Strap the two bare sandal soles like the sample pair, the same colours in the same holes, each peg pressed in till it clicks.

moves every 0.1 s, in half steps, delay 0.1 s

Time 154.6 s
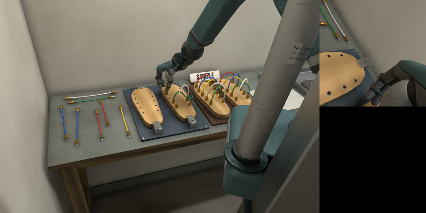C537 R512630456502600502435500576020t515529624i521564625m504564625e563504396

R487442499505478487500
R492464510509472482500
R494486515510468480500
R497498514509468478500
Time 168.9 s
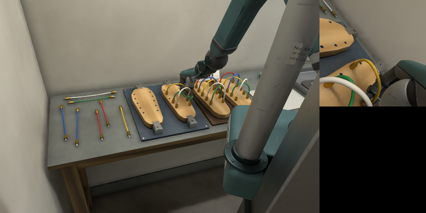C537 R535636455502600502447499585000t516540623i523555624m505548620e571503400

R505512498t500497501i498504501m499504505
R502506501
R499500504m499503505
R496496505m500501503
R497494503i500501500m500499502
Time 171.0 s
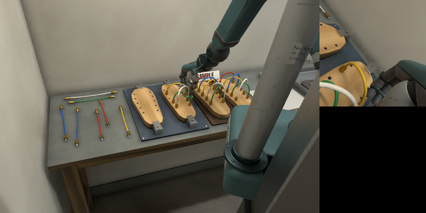C537 R538629458503600502449500586030t515522621i521567625m504565625e573500397

R515436512500504500500t500507503
R510446506
R506470502
hold
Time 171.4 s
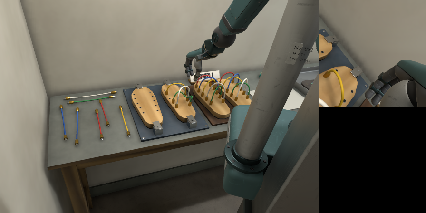C537 R540617460503600502452500587023t515527624i521566625m504565625e579494390

hold
hold
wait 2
Rt500498501i500503501m500499499
Rt500488502i499514503m500488490
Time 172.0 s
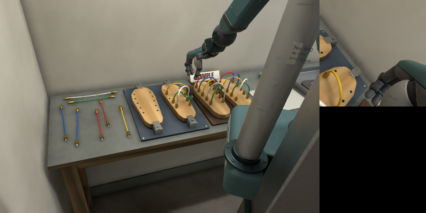C537 R540617460503600502451500587023t515528624i521566625m504565625e579493389

Rt500474501i497529501m501479473
Rt500466499i495534498m502482463
Rt500471497i495526496m502492463
Rm501497478
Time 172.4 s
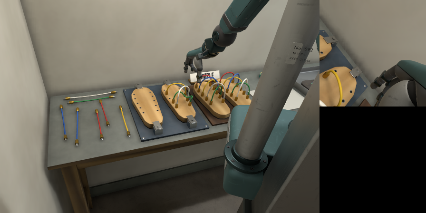C537 R540617460503600502451500587057t515499626i518597626m506544593e579493389

Rt500493498
Rm500499495
Rt500502501i499497501
R474500484503490499500t500511501i499487501
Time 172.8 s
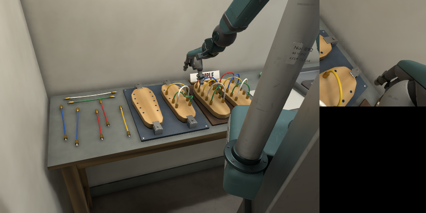C537 R540617460503600502451500587070t515489623i515604624m506543576e579493389

R440502460506476496500t500512501i500487501
R415504442508466495500t500512501i500489497
R409504437508464495500t500508500i500491489
R409504437508464495500i501489482
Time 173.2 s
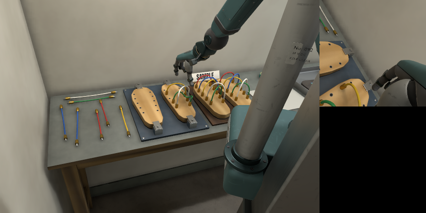C537 R528618452505600506437498577049t515502627i515588624m506543575e575493387

R408504439508464497500i501490485
R407504436508464497500t501504494i502490492
R407504436510464497500t501510487i501490498
R407504434510464497500t500511483i501490500
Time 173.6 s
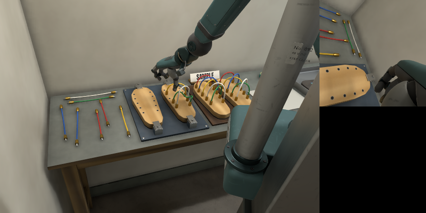C537 R510619440506599514419497558037t516507622i516574608m506543575e568494384

R407504434510466497500t500510487i500495500
R407504434510466497500t500509493i500496500
R409504435509466499500t501510498i500498500
R409504435511468500500t501505500i500499500
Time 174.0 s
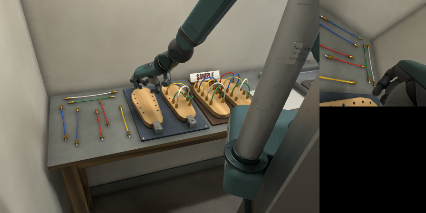C537 R491619428504597522407495536020t516520607i517567608m506543575e560496380

R409504435511468500500t500500499i500497499m500500498
R409504435511468500500t501502499i500499500m500500499
R411504436511470500500t501503499
R411504436511472500500t501504500i500501500m500500501
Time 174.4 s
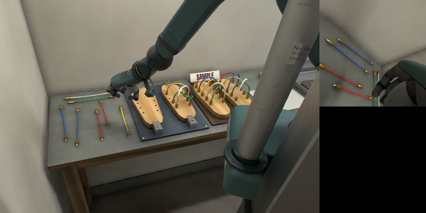C537 R473620416499595530401494513015t517524606i518565608m506543573e551500375

R411504436511472500500t499500500i500499500
R413514437510472502500t500499500i500501500
R417526438510474502500t500502500
R423542443510476502500
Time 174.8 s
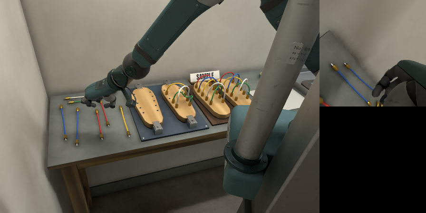C537 R454622404492593536400494493014t517526606i518565608m506543574e542506371

R430554447508480501500
R440560456507484503500
R450558462506486502500
R467554474504490501500
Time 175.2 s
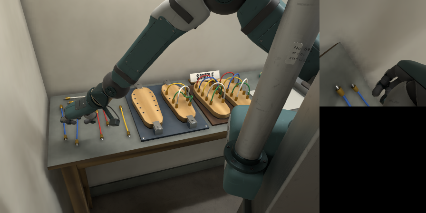C537 R440633395487591540402495479011t517528606i517566608m506543574e532517368

R484550485
R496534494
R501516498
hold
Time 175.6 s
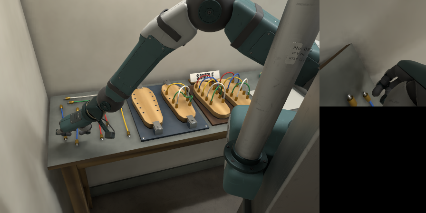C537 R437642392485590541403495476011t517528606i517566608m506543574e526526367

hold
R500514500
R499528497498502499500
R499536497
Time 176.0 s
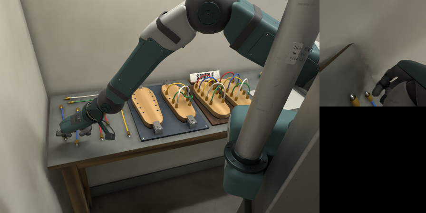C537 R437644392485590541403495476011t517528606i517566608m506543574e526527367

R498534499498502499500
R500530500
R502524501
R501512498
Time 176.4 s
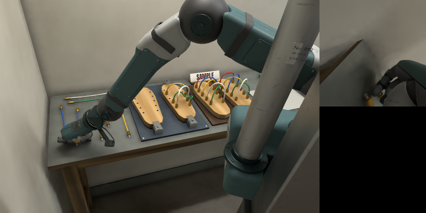C537 R437651392486591540403495477011t517528606i517566608m506543574e523532368

hold
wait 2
Rt501504501i500495500
hold
hold
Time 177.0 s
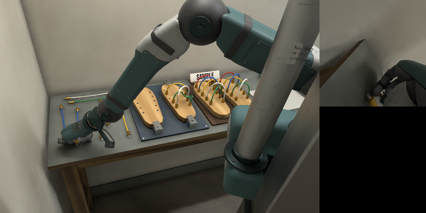C537 R437651392486591540403495477011t516529606i517565608m506543574e523533368

Rt501503500i501495500
Ri501495500
R502504501t501498500i501495500
R502504501i500495500
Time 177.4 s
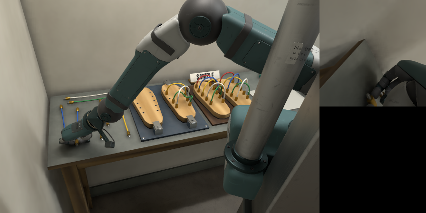C537 R437651392486591540403495477003t517533606i518559608m506543574e523533368

Rt501499500i500499500
Rt501503499i500499499m500500499
Rt501505498i501497498m500500497
Rt501505498
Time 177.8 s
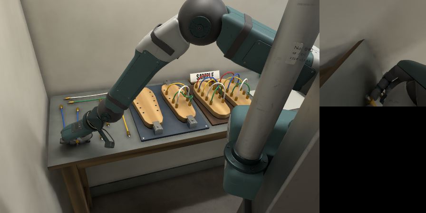C537 R436651392486591540403495477003t517532606i519557607m506543574e523533368

Ri501495498m500500497
Rt500504499m500500497
Rm500500497
Rm500500497
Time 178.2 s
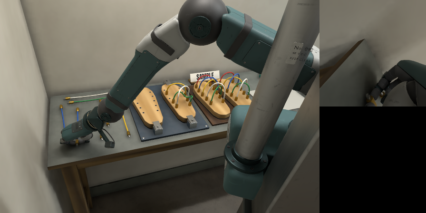C537 R437651392486591540403495477001t518534606i519557607m506543570e523533368

R502500501
R502494501m500500497
R500486500t500503499m500500497
R500480500t500501499i500497498m500500497
R500484500i500497499m500501499
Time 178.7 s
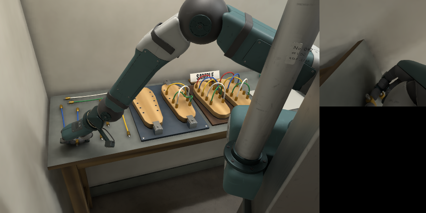C537 R437650392486591540403495477001t518534606i519557608m507543566e523532368

R499492502m500501501
hold
R500498500m500500502
hold
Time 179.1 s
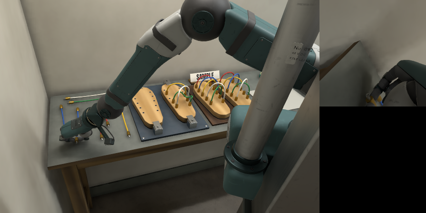C537 R437648392486591540403495477002t518534606i518557608m507544566e524531368

R500488500t500502499i501495497
R500472500t500503499m500500498
R500448500t500504499i501493497
R501426498t500504498m500500497
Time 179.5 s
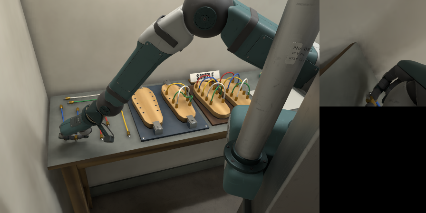C537 R436644392486591540403495477001t518534606i519556608m507544566e525529368

R504410501498502499500i501494497m500501498
R506400502
R516398508494506493500
R533402515488514487500
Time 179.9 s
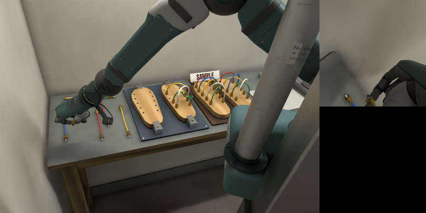C537 R437626392487591539403495478002t518534607i518556608m507545563e531517366

R547412522483520483500t500505497
R555424525481524482500t500507497i502493496
R557440524480526479500t500508496i502492495
R556458526481526478500t500509496i502491494
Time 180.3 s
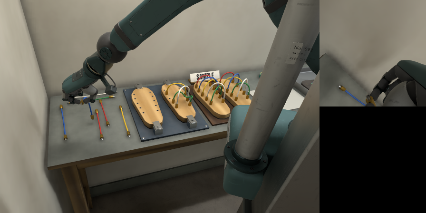C537 R448609396502596528400504492002t518534607i519556608m507545563e542505366

R554474527481528478500t500510495i501490493
R554488527480528479500t501508496i501491494m500500499
R555496525482528480500t501507497i501492495
R553500523482528480500t501506497
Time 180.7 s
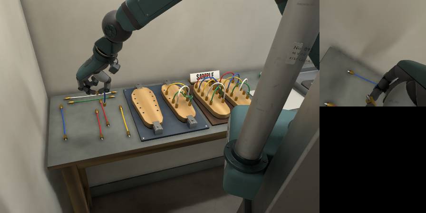C537 R459604400520597513402519510002t517534607i519556608m507545563e547500367

R553500525483528478500t500504498i501494497
R553500525484528479500
R553500525484530481500
R551500524486530482500i501494496
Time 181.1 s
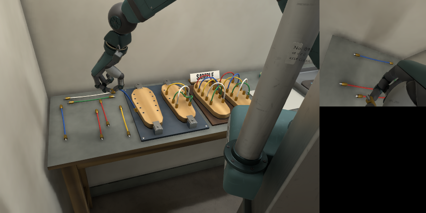C537 R471604403535594495410535526002t517534607i518556608m507545562e549500370

R551500524486530480500
R553502525486530480500
R555502525486530480500
R557500524488530480500
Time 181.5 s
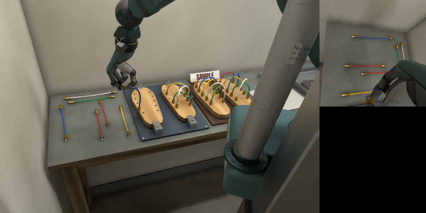C537 R482604407544587477423549540002t517534607i518556608m507545562e551500374

R557500524488530480500t501506497i502493496
R559500525488530480500t501507497i502492495
R559500525488532480500t501508496i502491494
R559500525490532481500t501509496i501490494
